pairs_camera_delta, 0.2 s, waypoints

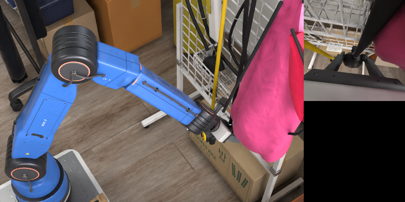R 289 110 1852, 51 21 83, 54 68 -50, 78. Camera 2130, -5 -57 -82

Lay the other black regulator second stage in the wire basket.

position x=+1 y=+0 z=+0 grip=-10
